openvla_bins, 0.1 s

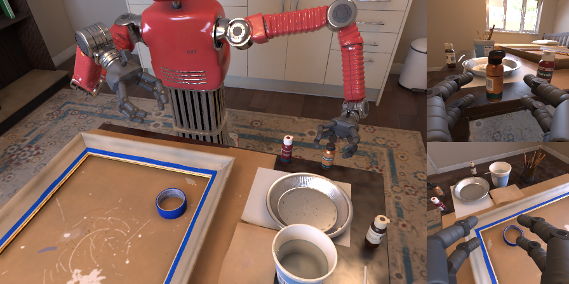R -159 -85 800, 64 77 -3, -66 52 -55, 55, tips 18 -36 147, 18 36 147, -18 35 147, -18 -35 147. L 376 13 980, -58 57 -58, -81 -33 48, 71, tips 19 44 146, 18 -43 146, -18 -44 146, -18 44 146. Camera 714, -7 -76 -64

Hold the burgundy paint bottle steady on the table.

128 128 128 128 128 128 112 128 128 128 128 128 128 128 128 128 128 128 128 118 119 135 132 129 125 144 128 128 128 128 128 128 128 128 128 128 128 128
